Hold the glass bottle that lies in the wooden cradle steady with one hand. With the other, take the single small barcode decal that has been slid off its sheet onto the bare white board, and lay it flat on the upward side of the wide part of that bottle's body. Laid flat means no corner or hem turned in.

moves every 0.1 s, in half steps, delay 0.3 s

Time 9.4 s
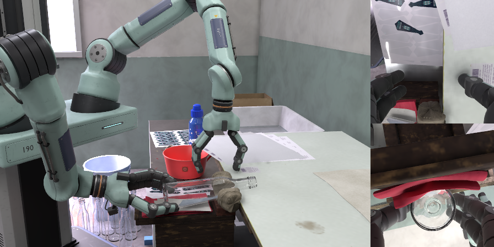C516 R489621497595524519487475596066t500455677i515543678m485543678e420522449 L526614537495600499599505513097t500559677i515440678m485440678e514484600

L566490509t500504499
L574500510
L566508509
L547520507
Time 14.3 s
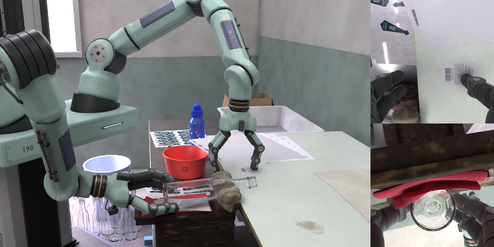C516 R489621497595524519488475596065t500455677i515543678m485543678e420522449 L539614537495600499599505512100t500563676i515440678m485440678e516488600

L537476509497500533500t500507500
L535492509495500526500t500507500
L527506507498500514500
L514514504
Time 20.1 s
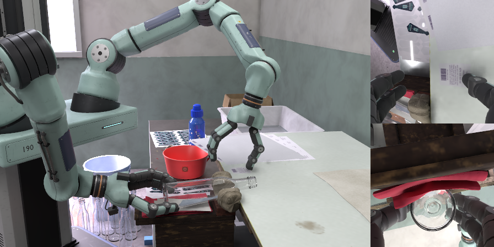C516 R489621497595524519488475596065t500455677i515543678m485543678e420522449 L536610538468595495594532513105t500567677i515440678m485440678e521495606

L479506498t500490500
L481506498
L483506499t500493500
L483504499
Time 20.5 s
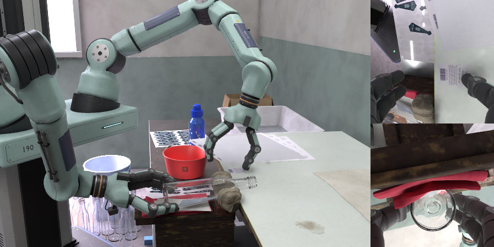C516 R489621497595524519488475596065t500455677i515543678m485543678e420522449 L534610538468595496594532513102t500564677i515440678m485440678e521495606

L481504498
L481504498
L483504499t500497501
L484504497
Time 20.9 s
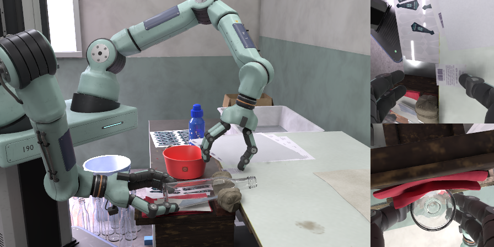C516 R489621497595524519488475596065t500455677i515543678m485543678e420522449 L531610537468594495594533513098t500560676i515440678m485440678e520494606

L484504497t500498501
L481504498
L483504499
hold
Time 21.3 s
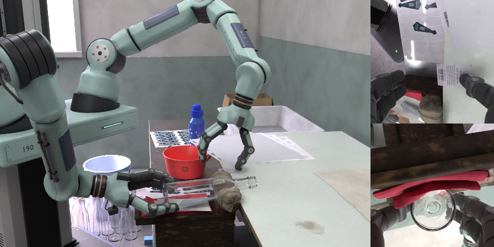C516 R489621497595524519488475596065t500455677i515543678m485543678e420522449 L529610537468595495594532513099t500562677i515440678m485440678e520493606

hold
Lt500495500
hold
Lt500494500
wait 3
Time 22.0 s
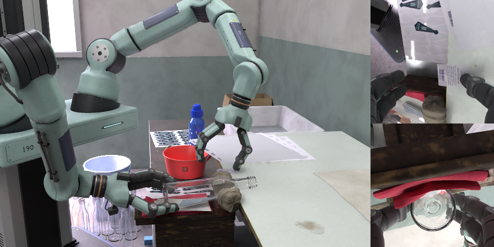C516 R489621497595524519488475596065t500455677i515543678m485543678e420522449 L527610537468594495594533513099t500562676i515440678m485440678e520492606

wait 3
L499502502
L504502502
L504502502t500497501e499500493
Le491486481
Lt500500501e486478472
Lt500501500e485478470
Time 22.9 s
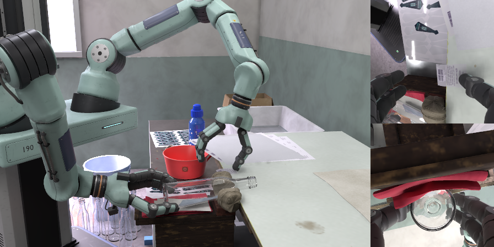C516 R489621497595524519488475596065t500455677i515543678m485543678e420522449 L528610537467594495593533513097t500560677i515440678m485440678e520493606

Lt500501500e485480470
Lt500502499e484480467
Lt500503499e484482467
Le484484467
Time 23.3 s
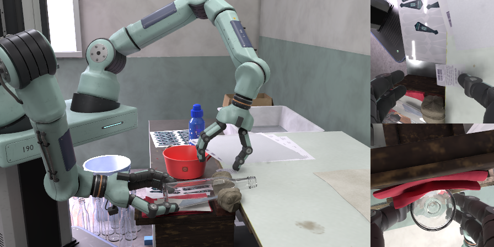C516 R489621497595524519488475596065t500455677i515543678m485543678e420522449 L528610537467594495593534513096t500559677i515440678m485440678e517489601

Lt500503500e483486469
Lt500503500e481486468
Lt500504500e482486466
Le482488466
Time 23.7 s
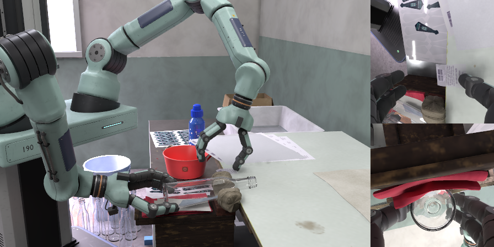C516 R489621497595524519488475596065t500455677i515543678m485543678e420522449 L528610537466594495593534513098t500560676i515440678m485440678e514485594

L502502501t500504500e482490466
Lt500504500e482492466
Lt500505500e482492466
Lt500502500i500501500m500501500e482492466
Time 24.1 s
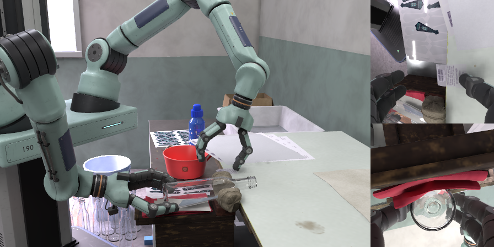C516 R489621497595524519488475596065t500455677i515543678m485543678e420522449 L528610537466594495593534513098t500560676i515440678m485440678e510482587

L502494501t500497500i500504500m500504500
L504484502500498500500t500493500i500508500m500508500
L504482502508476501500t500489500i500510500m500510500
L500488500518446503500t500491500i500511500m500511500
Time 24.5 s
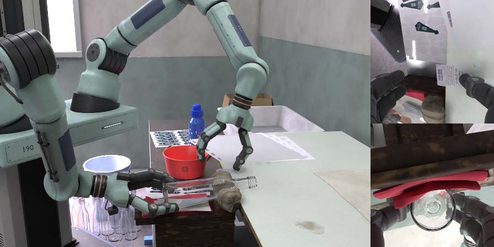C516 R489621497595524519488475596065t500455677i515543678m485543678e420522449 L528610537466594495593534513099t500561676i515440678m485440678e506480580

L496492498525426502500t500493500i500511500m500511500
L494490499529418499500t500493500i500512500m500512500
L492486499527418492500t500491500i500512500m500512500
L490488498526422485500t500490500i500512500m500512500
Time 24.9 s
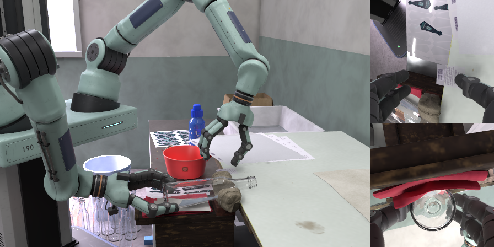C516 R489621497595524519488475596065t500455677i515543678m485543678e420522449 L528607537466594495589534532079t500551676i515450678m485450678e504478579

L486490498524424480500t500489500i500512500m500512500e433462458
L484496497519428476500t500489500i500505500m500505500e425464452
L483500495514432471500t500495500i500505500m500505500e419468446
L480504496511432470500t500495500e414476441
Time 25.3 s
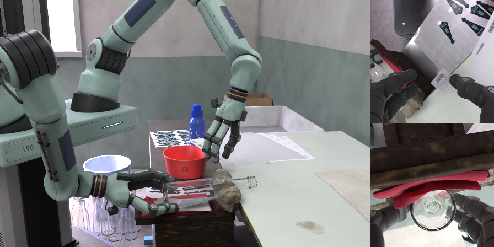C516 R489621497595524519488475596065t500455677i515543678m485543678e420522449 L527605537474596495555519581055t500542677i515464678m485464678e495472573

L480508496508430466500t500498500
L480512496505430463500t500494499i500505499m500505499
L483516495500428461500t500498500i500501500m500501500
L485522496495426456500i500499500m500499500
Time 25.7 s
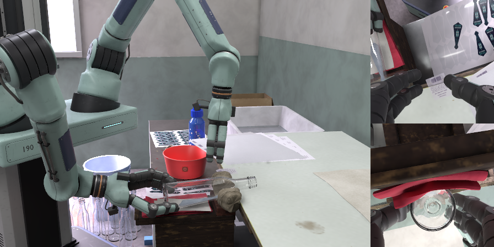C516 R489621497595524519488475596065t500455677i515543678m485543678e420522449 L524605536495600498509503600038t500532677i515472678m485472678e479465563

L488524497490426452500
L492522499484430452500
L498522499479436452500
L502524501477440453500
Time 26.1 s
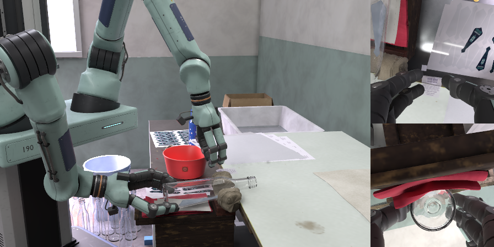C516 R489621497595524519487475596065t500455677i515543678m485543678e420522449 L521608535523597503459507591032t500529676i515474678m485474678e458467547

L500522500472446453500
L500520500469448452500e438572452
R502500501 L502520501464450452500e438582452
L502520501461456453500
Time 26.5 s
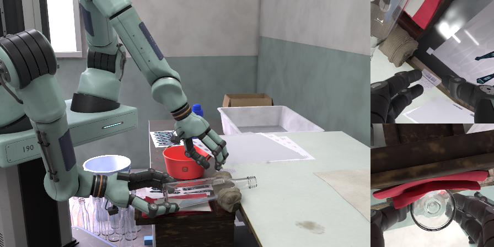C516 R489621497595524519488475596065t500455677i515543678m485543678e420522449 L521612535552585508429538559034t500529676i515472678m485472678e437479531

L502518501461460455500
L504516502465470455500
L503516499473480456500e433612473
L502514501486488461500
